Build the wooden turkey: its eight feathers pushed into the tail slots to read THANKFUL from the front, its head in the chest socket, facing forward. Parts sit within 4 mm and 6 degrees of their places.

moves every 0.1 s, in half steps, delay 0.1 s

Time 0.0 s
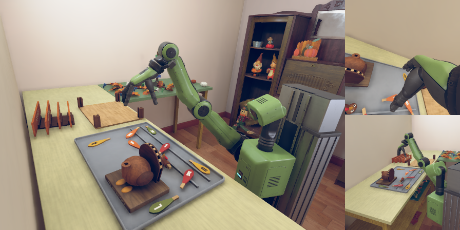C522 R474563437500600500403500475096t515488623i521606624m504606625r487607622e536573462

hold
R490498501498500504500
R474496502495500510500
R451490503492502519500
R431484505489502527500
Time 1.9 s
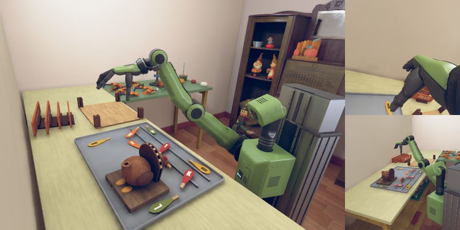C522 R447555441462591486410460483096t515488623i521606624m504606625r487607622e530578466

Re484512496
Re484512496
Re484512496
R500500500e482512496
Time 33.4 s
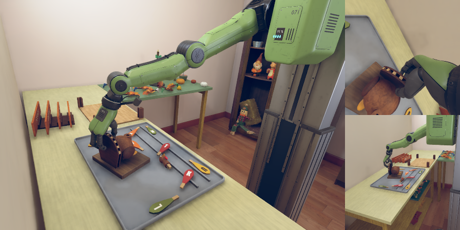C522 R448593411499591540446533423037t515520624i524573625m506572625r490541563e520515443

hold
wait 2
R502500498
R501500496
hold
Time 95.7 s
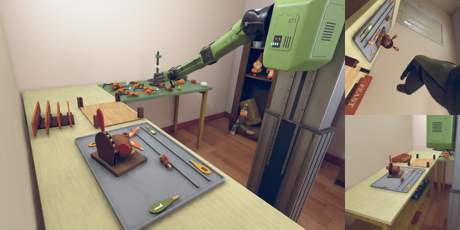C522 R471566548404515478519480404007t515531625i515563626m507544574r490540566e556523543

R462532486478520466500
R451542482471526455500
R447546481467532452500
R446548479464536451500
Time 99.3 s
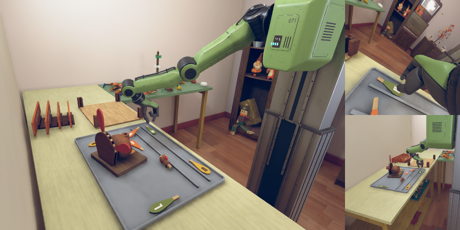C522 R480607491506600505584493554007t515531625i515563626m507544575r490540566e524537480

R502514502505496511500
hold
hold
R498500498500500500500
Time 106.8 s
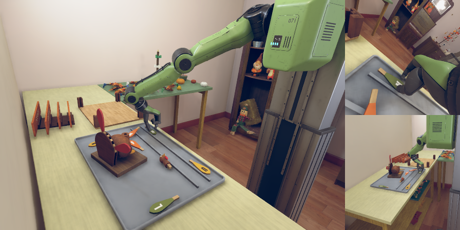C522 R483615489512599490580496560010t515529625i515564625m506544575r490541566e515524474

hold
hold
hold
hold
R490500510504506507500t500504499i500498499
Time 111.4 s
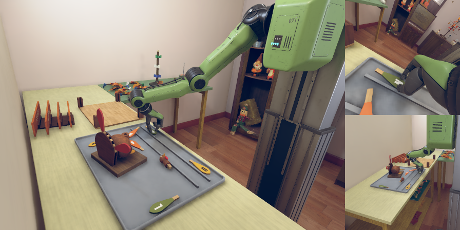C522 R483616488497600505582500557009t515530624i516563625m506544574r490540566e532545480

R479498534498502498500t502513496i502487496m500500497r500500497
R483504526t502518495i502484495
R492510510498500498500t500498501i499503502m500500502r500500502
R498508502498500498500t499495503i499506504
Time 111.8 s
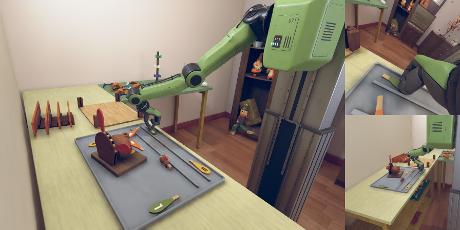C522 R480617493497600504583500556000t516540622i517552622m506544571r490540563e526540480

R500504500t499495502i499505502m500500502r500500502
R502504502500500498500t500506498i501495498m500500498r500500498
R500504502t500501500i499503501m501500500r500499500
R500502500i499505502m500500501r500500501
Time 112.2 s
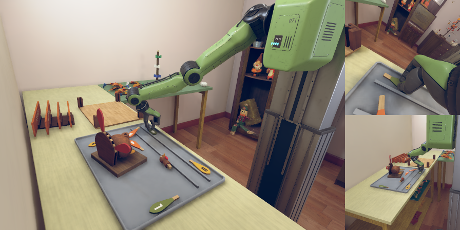C522 R480617494498600503583500556000t515538623i517553624m506544573r490540565e525538479

Rt500496502
hold
Rt500499500i499505501
Ri499506501
hold
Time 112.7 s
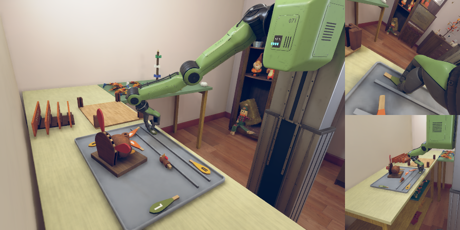C522 R479617493498600503583500556000t515535624i516556625m506544575r490540566e525538479

R502502500t500496500i499510501
R502496500502500500500t500495500i498511501
R503492497502502502500i498511500
R509492488505502503500i500502500
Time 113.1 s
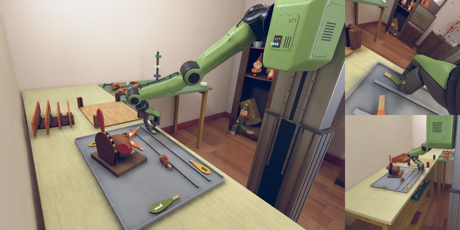C522 R480616493498600504583499556008t515531624i515566626m506544575r490540566e526540480

R517494478505500503500i500497500
R521500475
R518504480500498502500i500497499
R509508488
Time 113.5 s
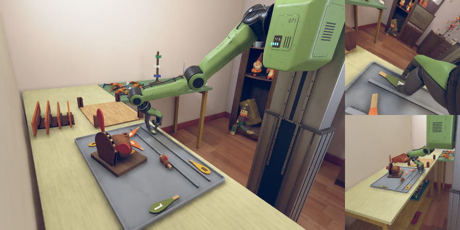C522 R483616489496600506583499556009t515530624i515565626m506544575r490540566e532545480

R503512495i500499500
hold
hold
hold
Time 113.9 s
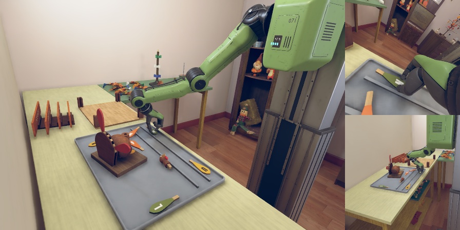C522 R484617488496600506583500556008t515530624i515563625m506544575r490540566e532546480

R500504500500502500500
R500506502t500503500i500497500
Rt500503499i500496499m500500499r500500499
Rt501509497i502491497m500500497r500500497
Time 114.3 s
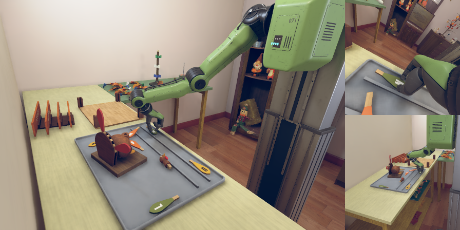C522 R484617489496600507583500555007t515530624i515562625m506544574r490540566e532545480

Rt502516495i503485495
R500504500500500500500i502487495m500500497r500500497
Rt501510497m500500497r500500497
Rm500500497r500500497
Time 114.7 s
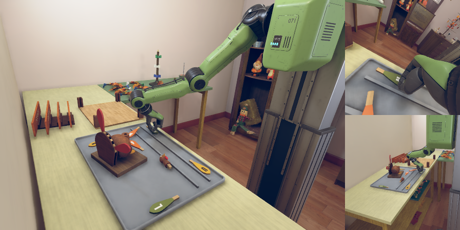C522 R484618488496600507583500555000t516538622i517550621m506544570r490540562e532545480

Ri501497499m500500497r500500497
Rt499496502i498510504m500500505r500500505
Rt500501500i499505502m500499504r500500504
R500500500t499495502i498509503m500500502r500500505
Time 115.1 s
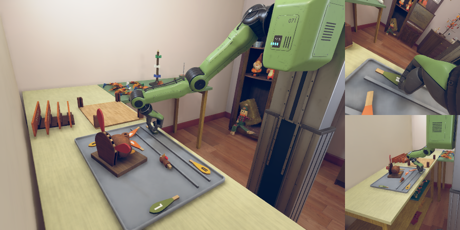C522 R484617489496600507583500555000t515537623i517553623m506543573r490540564e532545480

Ri498509503m500500502
Rt500496501i498510503
Ri498510503
Ri498510502
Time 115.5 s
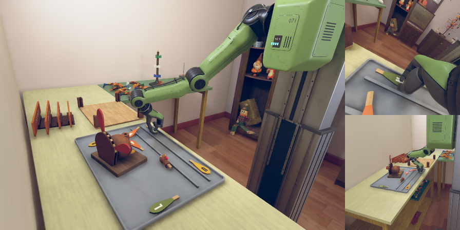C522 R484617488496600507583500555001t515534624i516557624m506543574r490540566e532545480

Ri498509502
Ri498509502
R498500502
R497492507500498500500t500499500i498509502
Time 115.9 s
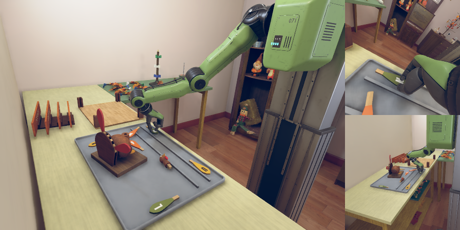C522 R484617489496600507583500555004t515533624i515562626m506544575r490540566e532545480

R490490519498496500500i499507501
R480494531498494498500t500499500i500502500
R477500536496496499500i500500499
R480504531495498497500i500499499
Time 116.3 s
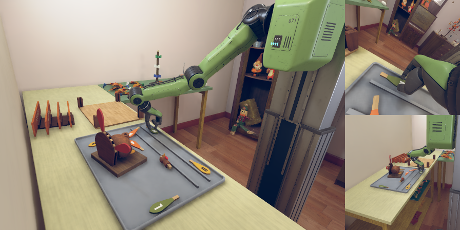C522 R480616494496600505581500558007t515532624i515565626m506544575r490540566e529543482

R486506520495498497500i500499499
R494508510i500499500
R500508502498500498500t500504500i501496500
R502504500498500498500i500497500
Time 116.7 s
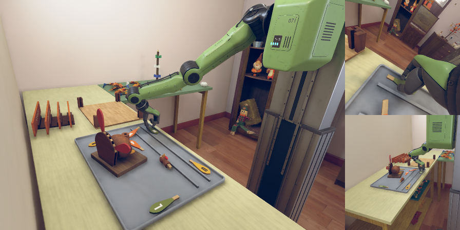C522 R479617497498600502581500559005t515532624i515561625m506544575r490540566e526539481

R500502498t500504500i500496500
R498502498t500501500i500498500
R497500497t500507498i501492498m500500498r500500498
R497500495t501513496i502486495m500500497r500500497
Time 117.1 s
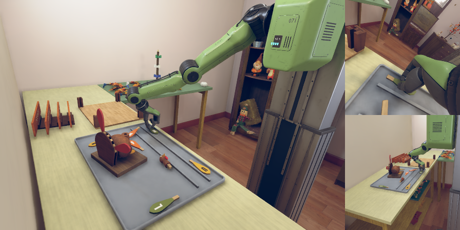C522 R479617497499600502581500559000t515537624i516559625m506544574r490540566e524537481

R497498497t502515494i503485494m500500497r500500497
R498496498m500500497r500500497
Rt500495502i499505502m500500499r500500499
Rt500498501i499502501m500500503r500500503
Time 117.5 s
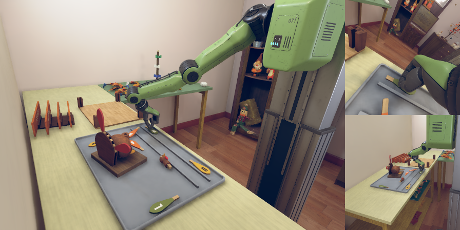C522 R478617496499600501581500559000t516542623i517553624m506544570r490540562e524537481

R498500500t500505498i500495498m500500501r500500502
Rt500498501i500502501m500500502r500500503
Rm500500502
Rt500494501i499505501
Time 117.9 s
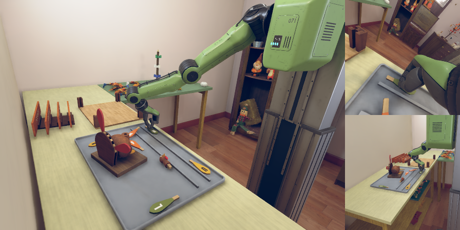C522 R478617496498600501581501559000t515539624i517556625m506543573r490540566e524537481

R500492500t500487500i499512500
R500482500502500498500t500480500i499519500
R500470500504498499500t500475500i499524500
R500460498505496503500t500474500i500526500
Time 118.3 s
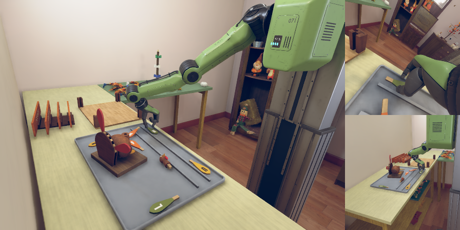C522 R478613496499600503581499559026t515519624i515575626m506544574r490540566e526539482

R498466500502484510500t500476500i500526499
R495478505498468519500t500480499i500518499
R501488506495454524500t500487499i500512498
R513490501496448526500t500492499
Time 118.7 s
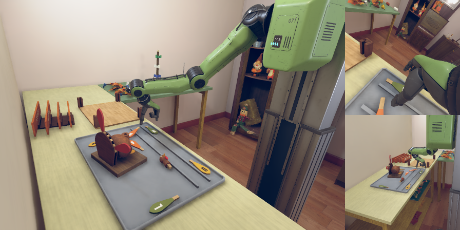C522 R477608497487599501566508575067t515491624i515603625m506544574r490540566e538548491

R523492495496446528500i500503499
R531492493496442530500
R537494492497438531500
R541496491495436532500
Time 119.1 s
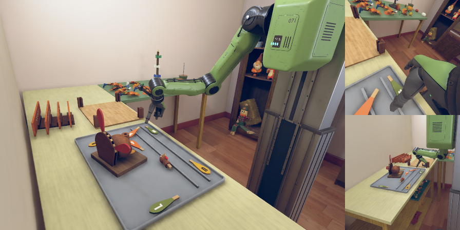C522 R482606496469594488526521594071t515488623i515606624m506544574r490540566e559556506

R543498492495434532500
R547500491495434530500
R550502493494436528500
R548502493491436525500
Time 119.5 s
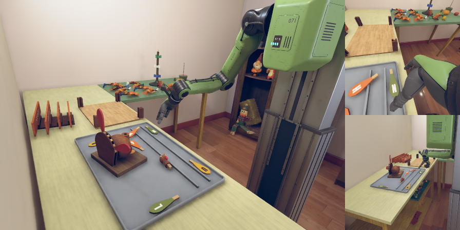C522 R492605494460585467474524594072t515488623i515606624m506544574r490540566e580550526

R548502495491434523500
R549502499488432517500
R550502503487434513500
R551502509483434508500
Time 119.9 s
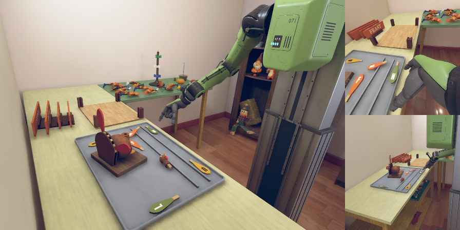C522 R503605492471577443430524568072t515488623i515606624m506544574r490540566e586532545

R550504513482436504500
R553504519482436504500
R561504525482438504500
R574504536483442506500
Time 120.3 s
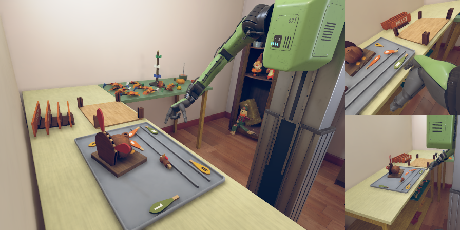C522 R514606495496569428409527531072t515488623i515606624m506544574r490540566e583518553

R587504548483448508500
R597504556484456512500
R602504561485464516500
R604504562490472519500
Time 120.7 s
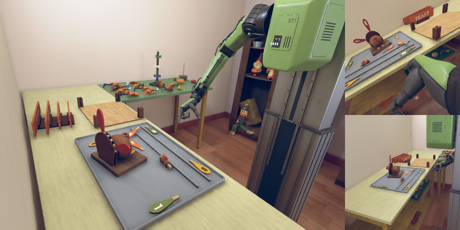C522 R536607507519561423402520491072t515488623i515606624m506544574r490540566e586512555

R605504564492478520500
R605504564495484522500
R604502562497488521500
R600498559499492523500
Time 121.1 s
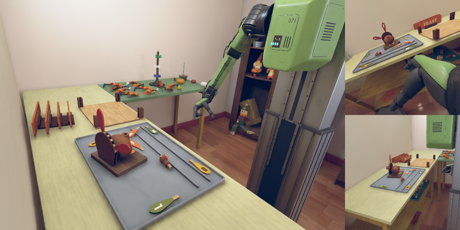C522 R559608521519562424402504478072t515488623i515606624m506544574r490540566e598514554

R588496554501494520500
R566496538500498516500
R545496525501498512500
R521498512
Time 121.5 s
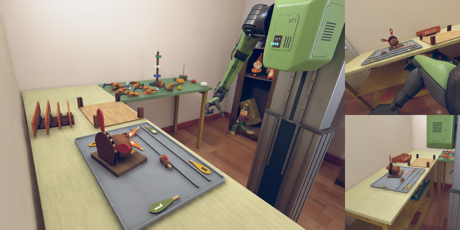C522 R574608530513564424403491476072t515488623i515606624m506544574r490540566e606517551

hold
hold
hold
hold
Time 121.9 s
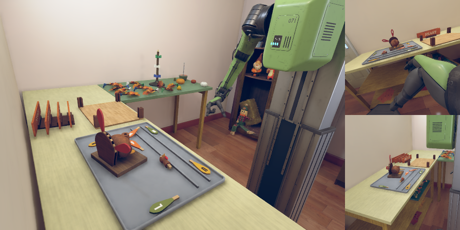C522 R574608531513564425403491476072t515488623i515606624m506544574r490540566e607517551

hold
R500500498
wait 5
R500492500e500494500
R500478500e500478500
R500460500e498464500
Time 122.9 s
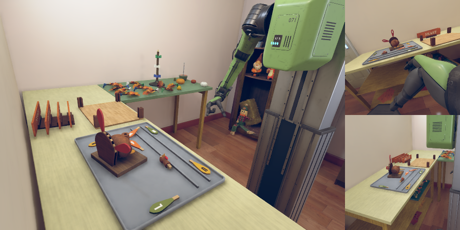C522 R574606531513564424404491475072t515488623i515606624m506544574r490540566e606515552

R500448498e497452503
R500440498e495448503
R500446498e497452503
R500450498e500454500
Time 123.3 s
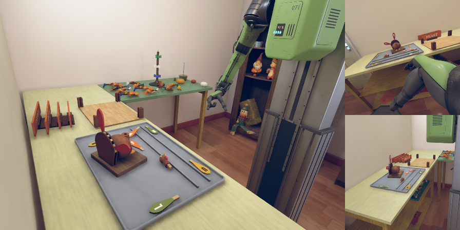C522 R574595531514564424404491474072t515488623i515606624m506544574r490540566e606504552

R500458498e503460497
R500472498e505470497
hold
R500500500
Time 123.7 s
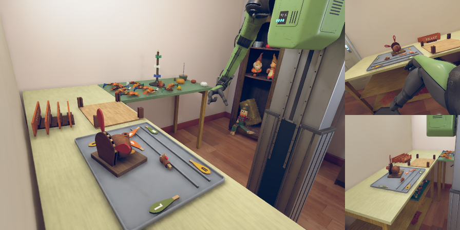C522 R574589531513564424403491475072t515488623i515606624m506544574r490540566e606498552

hold
hold
hold
hold
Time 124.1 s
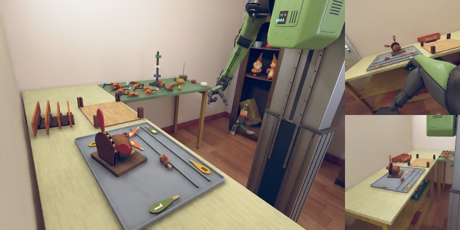C522 R574589531513564424403491475072t515488623i515606624m506544574r490540566e606498552

hold
hold
B500500503
B500500509
B500500517
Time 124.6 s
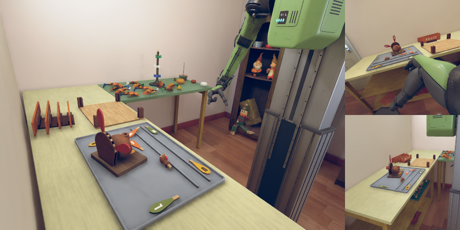C522 R574589531513564425404491475072t515488623i515606624m506544574r490540566e605498551

B500500523
B500500529
B500500535
B500500542
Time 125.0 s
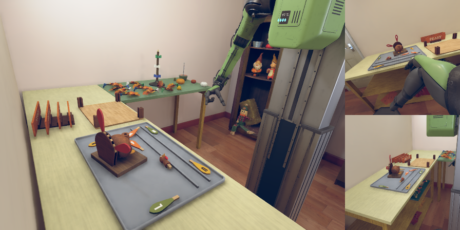C522 R569589527518564425405491469072t515488623i515606624m506544574r490540566e600498550

R500500498 B500500548
B500500553
B500500558
B500500562
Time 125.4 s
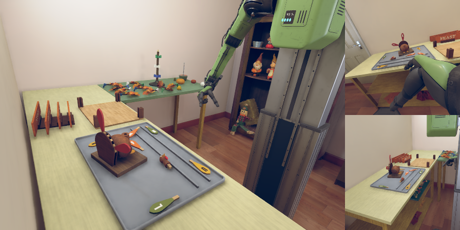C522 R556589517530564429411491455072t515488623i515606624m506544574r490540566e581498544

B500500567
R498498498 B500500571
B500500575
B500500578
